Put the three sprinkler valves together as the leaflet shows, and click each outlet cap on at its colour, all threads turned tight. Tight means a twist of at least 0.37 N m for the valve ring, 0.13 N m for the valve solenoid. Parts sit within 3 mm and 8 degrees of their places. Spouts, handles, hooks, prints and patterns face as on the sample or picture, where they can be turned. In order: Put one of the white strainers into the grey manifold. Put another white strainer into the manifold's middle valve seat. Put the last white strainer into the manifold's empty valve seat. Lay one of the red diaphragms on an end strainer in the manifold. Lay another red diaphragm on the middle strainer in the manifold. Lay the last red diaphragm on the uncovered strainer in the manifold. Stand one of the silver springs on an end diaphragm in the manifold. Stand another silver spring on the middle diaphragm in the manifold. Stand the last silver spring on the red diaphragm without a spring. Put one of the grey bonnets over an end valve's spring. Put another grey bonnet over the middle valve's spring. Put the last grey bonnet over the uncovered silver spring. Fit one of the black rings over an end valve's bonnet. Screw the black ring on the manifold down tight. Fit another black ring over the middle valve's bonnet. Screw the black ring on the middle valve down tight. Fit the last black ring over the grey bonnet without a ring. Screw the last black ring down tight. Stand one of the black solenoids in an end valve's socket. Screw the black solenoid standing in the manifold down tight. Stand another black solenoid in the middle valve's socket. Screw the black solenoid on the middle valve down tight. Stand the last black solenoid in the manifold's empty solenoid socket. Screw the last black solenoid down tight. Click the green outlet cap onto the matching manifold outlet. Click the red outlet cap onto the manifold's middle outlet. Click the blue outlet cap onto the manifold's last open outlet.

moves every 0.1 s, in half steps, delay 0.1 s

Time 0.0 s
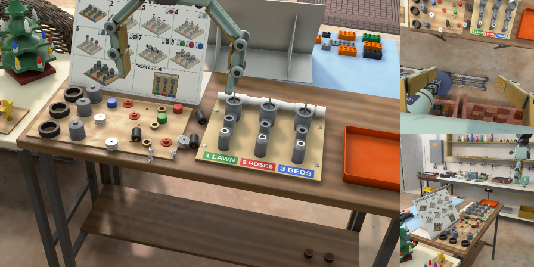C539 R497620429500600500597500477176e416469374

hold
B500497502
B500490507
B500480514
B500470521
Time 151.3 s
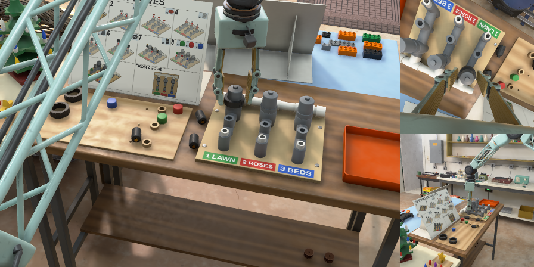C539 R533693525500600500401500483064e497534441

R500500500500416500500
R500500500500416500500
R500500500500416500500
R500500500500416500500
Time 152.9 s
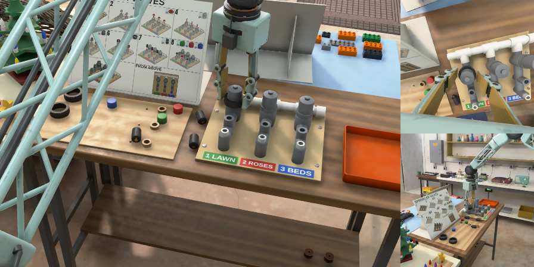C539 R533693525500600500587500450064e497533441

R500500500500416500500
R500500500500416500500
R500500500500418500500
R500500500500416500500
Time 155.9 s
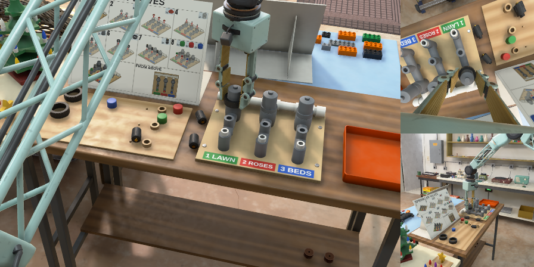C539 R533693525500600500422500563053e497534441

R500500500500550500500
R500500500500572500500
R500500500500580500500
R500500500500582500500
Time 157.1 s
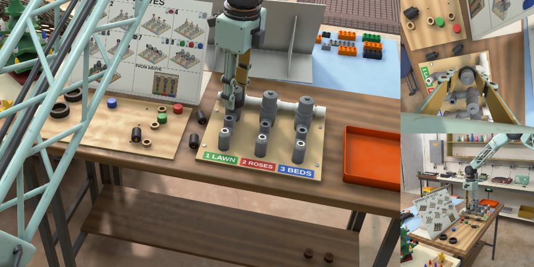C539 R533694525500600500560500580053e497534441

R501500498500584500500
R501500498498584499500
R501500498498582499500
R499500497500582500500
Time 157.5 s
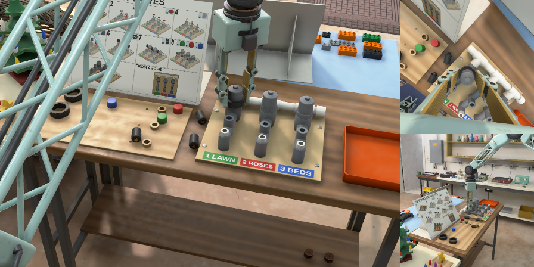C539 R533694525500600500595500531053e497534441

R499498497500582500500
R499498497500584500500
R499498497497584501500
R499498497499584502500
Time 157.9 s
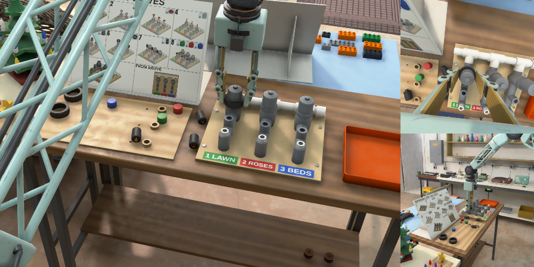C539 R533694525500600501596500472053e497533441

R499498497500584500500
R499498497500584500500
R498498499500584500500
R498498499499584502500
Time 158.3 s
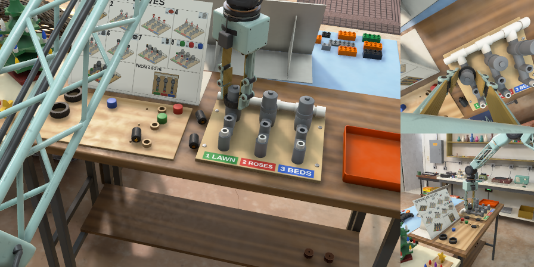C539 R533694525500600501562500421053e497534441

R498498499499582502500
R498498499499582502500
R498498499500584500500
R498498499500584500500
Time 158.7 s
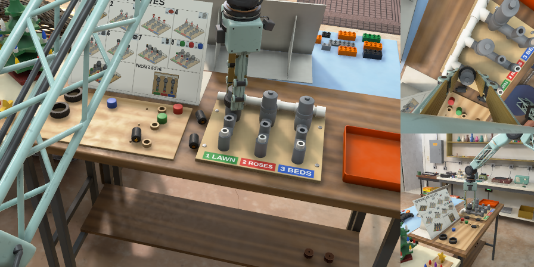C539 R533694525500600500506500400053e497534441

R498498499500580500500
R498498499500570500500
R498498499500562500500
R498498499500558500500
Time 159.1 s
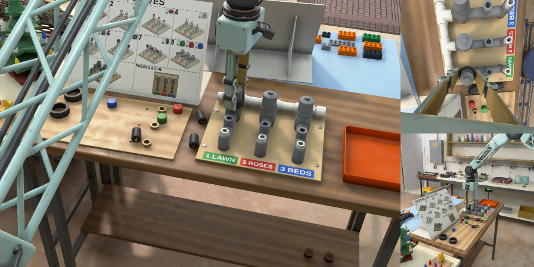C539 R533694525501600500451500413053e497534441

R499498502500556500500
R499498502500556500500
R499498502502550501500
R499498502502530501500
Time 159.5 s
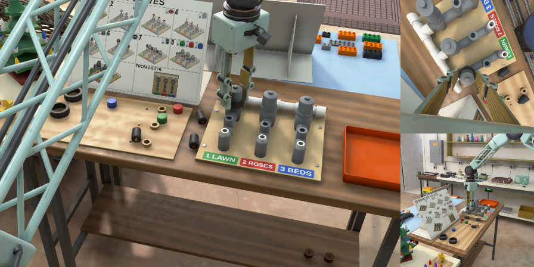C539 R533694525500600500419500441053e497534441

hold
R499498502500500500500
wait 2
R499498502500498500511
hold
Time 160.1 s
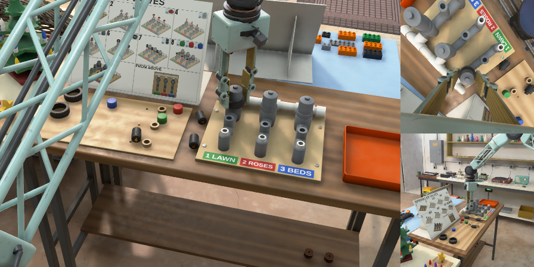C539 R533694525500600500412500452053e497534441

hold
hold
hold
hold
hold
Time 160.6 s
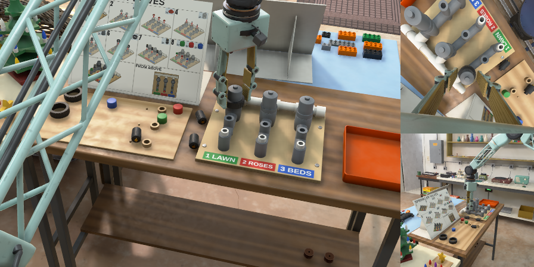C539 R533694525500600500412500452064e497534441

hold
R501500498500474500500
R500500500500446500500
R500500500500428500500
R500500500500422500500
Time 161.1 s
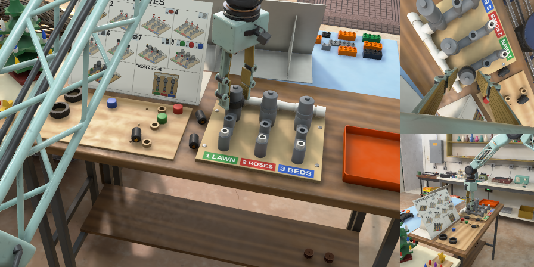C539 R533694525500600500427500431064e497534441

R500500500500418500500
R500500500500418500500
R500500500500416500500
R500500500500416500500
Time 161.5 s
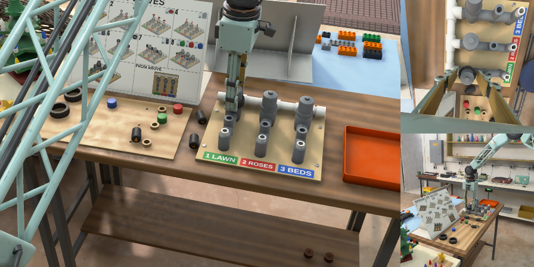C539 R533694525500600500478500402064e497534441

R500500500500416500500
R500500500500418500500
R500500500500422500500
R500500500500436500500
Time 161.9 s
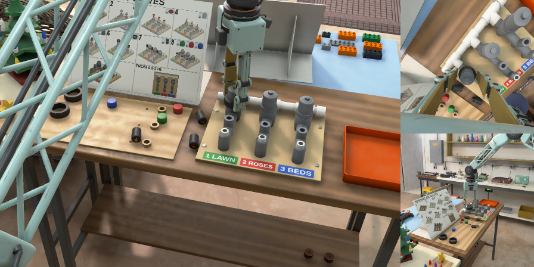C539 R533694525500600500538500408064e497534441

R500500500500454500500
R500500500500476500500
hold
hold
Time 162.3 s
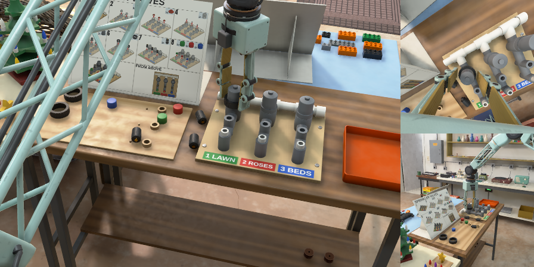C539 R533694525500600500563500422064e497534441

R500500500500502500484
hold
hold
hold
hold
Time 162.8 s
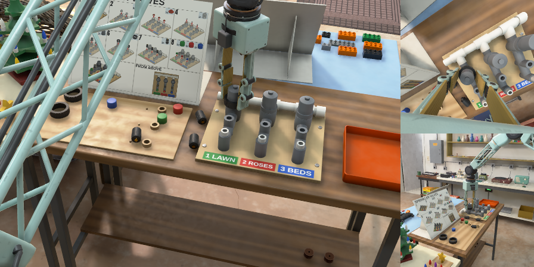C539 R533694525500600500562500422054e497534441

R500500500500516500500
R500500500500540500493
R500500500500562500504
R500500500500574500500
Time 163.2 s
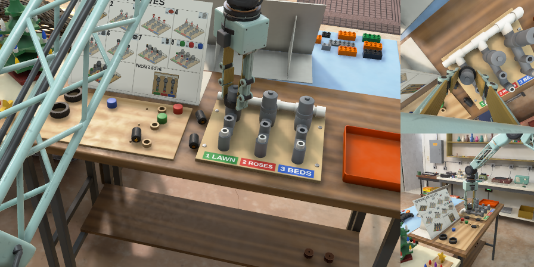C539 R533694525500600500552500414053e497534441

R500500500500580500500
R500500500500582500500
R500500500500582500500
R500500500500582500500
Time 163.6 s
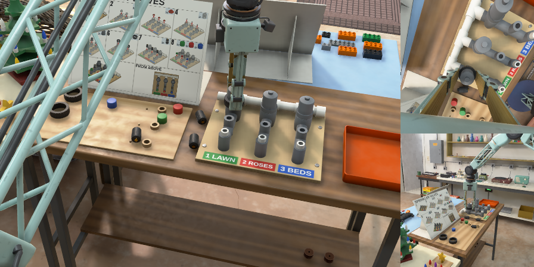C539 R533694525500600500497500400053e497534441

R500498500499574502500
R500498500499564502500
R500500500500560500500
R500500500501562498500
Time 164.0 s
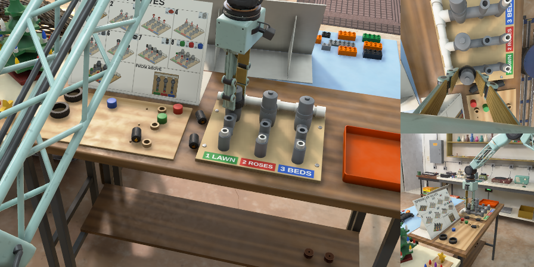C539 R533694525500600500447499415054e497534441

R500500500500562500500
R500500500500560500500
R500500500500542500500
R500500500500520500500
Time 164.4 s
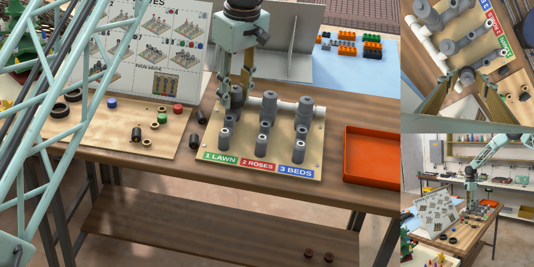C539 R533694525500600500417500444054e497534441

hold
R500500500500504500500
hold
R500500500500504500510
hold
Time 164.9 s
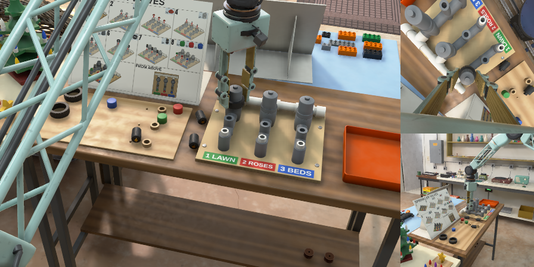C539 R533694525500600500413500451053e497534441

hold
hold
hold
R500500500500500500500
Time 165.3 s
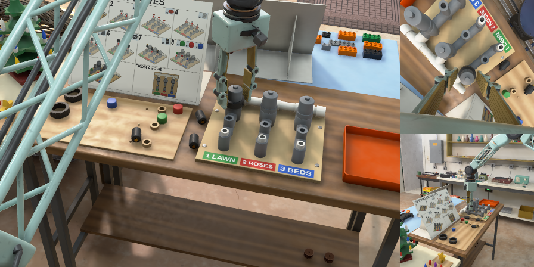C539 R533694525500600500412500452064e497534441

hold
hold
R500500500500500500482
hold
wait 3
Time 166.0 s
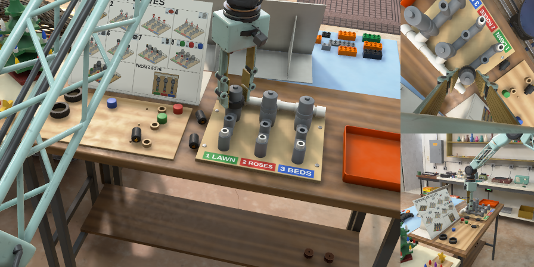C539 R533694525500600500412500452054e497534441

hold
R500500500500502500500
R500500500500510500490
R500500500500522500500
R500500500500540500500
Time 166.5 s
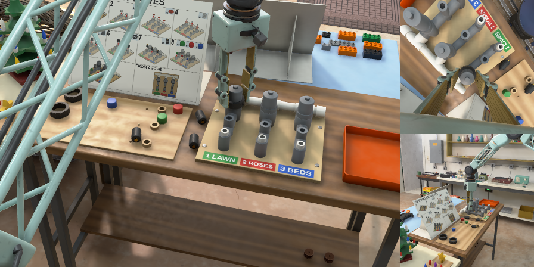C539 R533694525500600500411500454053e497534441

R500500500500554500500
R500498500500562500500
R500498500500560500500
R500500500500564500500
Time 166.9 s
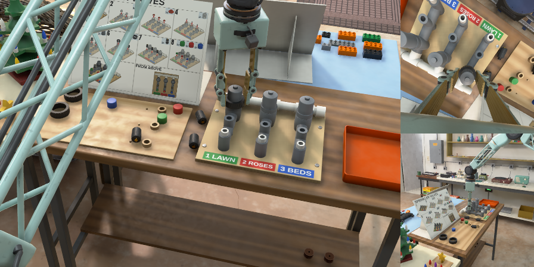C539 R533694525500600500401500488054e497534441

R500500500500558500500
R500500500500534500500
hold
hold
